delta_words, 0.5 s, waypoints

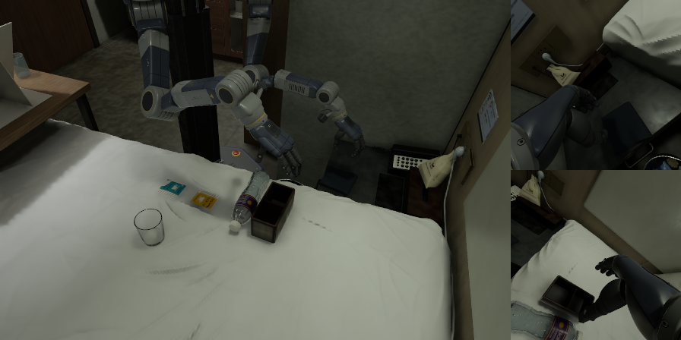R 65 612 681, 0 100 0, 91 0 -41, 93, tips 15 -7 125, 21 100 125, 4 101 125, -12 101 122, -28 101 104. L 355 837 1014, 0 100 0, -86 0 51, 50, tips 15 -15 124, 21 -79 126, 4 -79 125, -12 -80 122, -27 -82 109. Base. Camera 1481, 1 68 73, 100 -1 0

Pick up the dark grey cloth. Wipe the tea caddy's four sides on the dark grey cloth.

R down 113 near 1 tipaway 0 close 1t500500499i500499501m500500500r500500500l500501500 L down 107 near 2 tipaway 0 open 1t500500500i500500500m500500500r500500500 B500500500
